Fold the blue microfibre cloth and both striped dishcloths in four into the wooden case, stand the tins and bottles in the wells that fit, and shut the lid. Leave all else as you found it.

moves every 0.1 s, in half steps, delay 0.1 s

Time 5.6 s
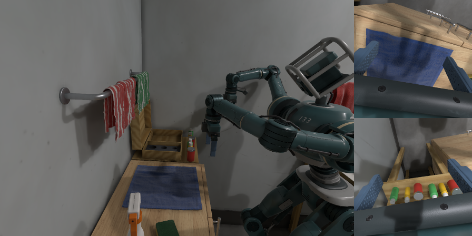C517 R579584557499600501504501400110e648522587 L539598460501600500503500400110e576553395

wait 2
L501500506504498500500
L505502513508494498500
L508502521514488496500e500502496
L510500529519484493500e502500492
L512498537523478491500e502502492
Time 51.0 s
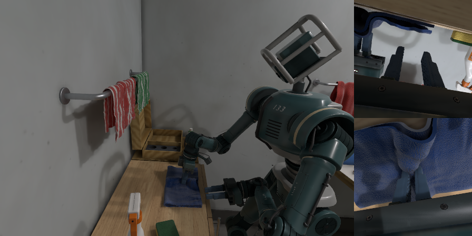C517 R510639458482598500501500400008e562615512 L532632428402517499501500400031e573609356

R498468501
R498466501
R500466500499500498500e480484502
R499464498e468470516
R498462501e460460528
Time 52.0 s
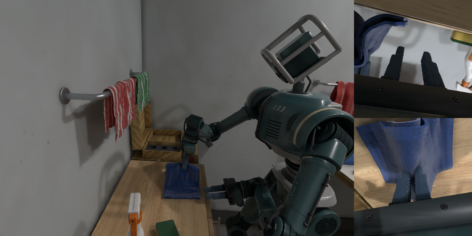C517 R509618458483598500501500400008e547599519 L532632428402517499501500400031e573609356

R492456502e472454512
R490456503e475454510
R490458506e479458508
R487460505e481460507
R488464507e483460510
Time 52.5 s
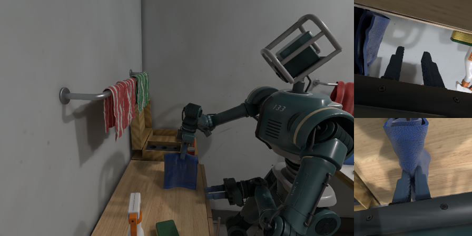C517 R506607459483599500501500400008e540587521 L532632428402517499501500400031e573609356

R488468507e485458513
R485474511e487458517
R483476514e490458522
R483478519e492458523
R483478522e494460522
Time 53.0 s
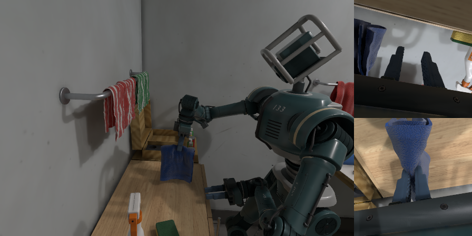C517 R502599462483598499501499400008e537575527 L532632428402517499501500400031e573609356

R483482522e497462527
R483484522e498462524
R484486521e500470521
R486490520e501474518
R486492520e502480515
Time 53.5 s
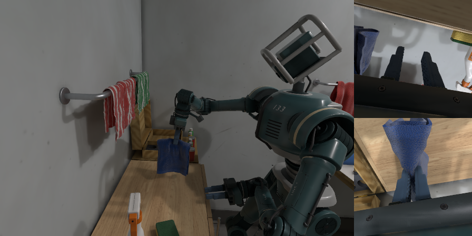C517 R498595468483598499501499400008e537566533 L532632428402517499501500400031e573609356

R488492516e502486511
R493496508e499490503
hold
hold
R500498500500500500500
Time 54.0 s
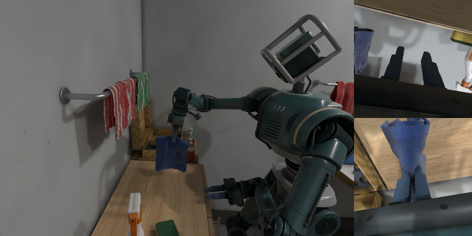C517 R496594470483599499501499400008e537564534 L532632428402517499501500400031e573609356

hold
hold
R500500500
hold
hold
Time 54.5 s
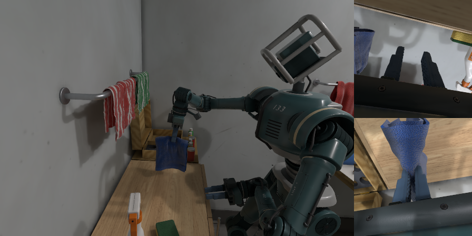C517 R496594471483599499501499400008e537564534 L532632428402517499501500400031e573609356

hold
hold
hold
hold
hold
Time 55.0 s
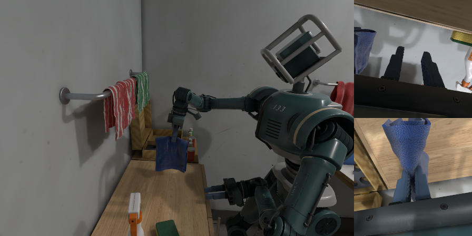C517 R496594471483599499501499400008e537564534 L532632428402517499501500400031e573609356

hold
hold
hold
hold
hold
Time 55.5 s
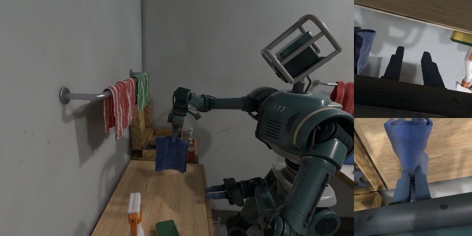C517 R496594471483599499501499400008e537564534 L532632428402517499501500400031e573609356

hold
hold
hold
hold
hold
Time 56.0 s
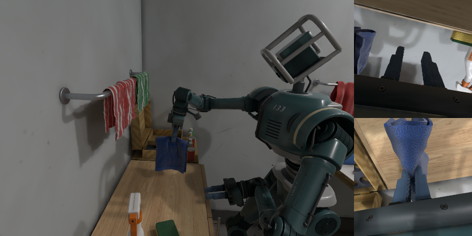C517 R496594471483599499501500400008e537564534 L532632428402517499501500400031e573609356

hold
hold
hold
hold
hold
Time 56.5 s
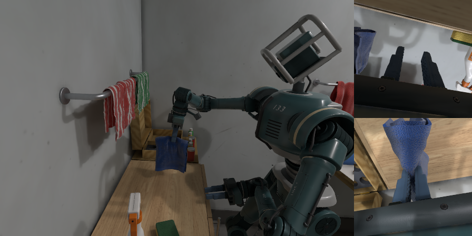C517 R496594471483599499501500400008e537564534 L532632428402517499501500400031e573609356

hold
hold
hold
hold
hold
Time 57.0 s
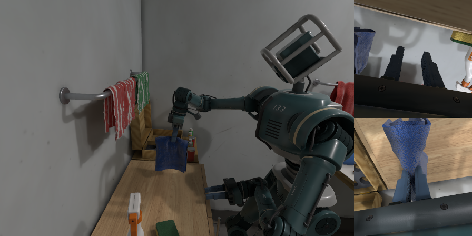C517 R496594471483599499501500400008e537564534 L532632428402517499501500400031e573609356

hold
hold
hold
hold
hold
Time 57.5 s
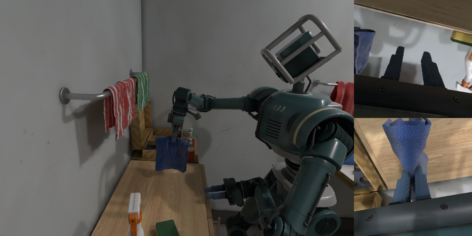C517 R496594471483599499501500400008e537564534 L532632428402517499501500400031e573609356

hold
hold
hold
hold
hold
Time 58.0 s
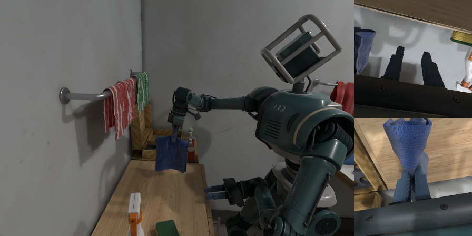C517 R496594471483599499501499400008e537564534 L532632428402517499501500400031e573609356

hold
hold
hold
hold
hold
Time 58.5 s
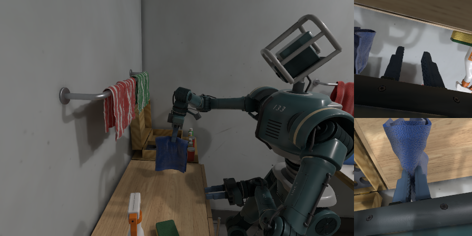C517 R496594471483599499501500400008e537564534 L532632428402517499501500400031e573609356

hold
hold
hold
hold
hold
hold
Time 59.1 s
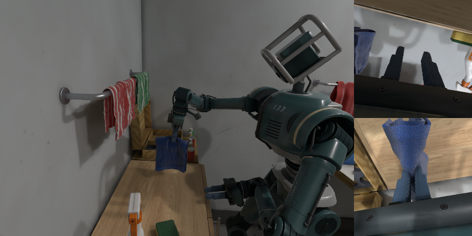C517 R496594471483599499501500400008e537564534 L532632428402517499501500400031e573609356

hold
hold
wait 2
R494502506
R489504513e503486512
R487504517e503484512
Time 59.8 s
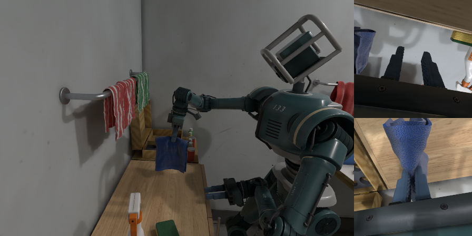C517 R495594471483599499501500400008e538563535 L532632428402517499501500400031e573609356

R488502519e504484514
R486504520500502500500
R483506522
R483506522
R484506523
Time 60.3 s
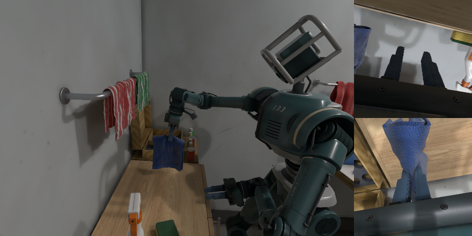C517 R491596477483599500500500400008e539561539 L532632428402517499501500400031e573609356

R483506526500502500500
R484508528
R485508530
R483508531501502502500
R484508532
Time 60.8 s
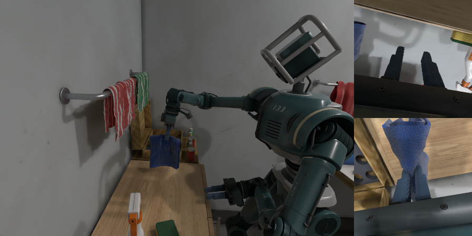C517 R487598484483599500499500400008e540562542 L532632428402517499501500400031e573609356

R487510533500502500500
R488510535
R490510538
R491510540
R491512540
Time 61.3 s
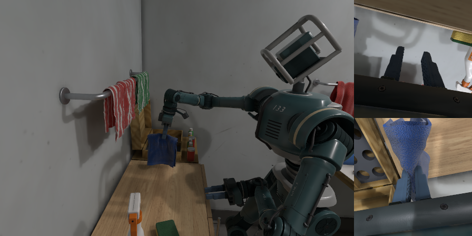C517 R484600494483599500498500400008e544564548 L532632428402517499501500400031e573609356

R491512540
R490514543
R491514544
R492514546
R494514545
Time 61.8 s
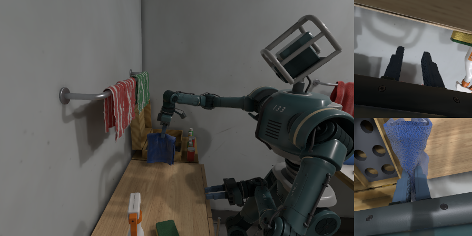C517 R481604506483599500498500400008e548565553 L532632428402517499501500400031e573609356

R494514545e517498522
R497514546e517498522
R497514546
R498518548
R499518547
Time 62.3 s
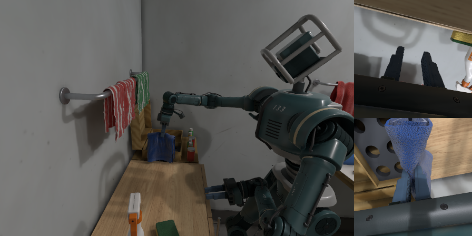C517 R480608519483599500498500400008e552566559 L532632428402517499501500400031e573609356

R501518546
R500518544
R500518544
R501518546
R501518546
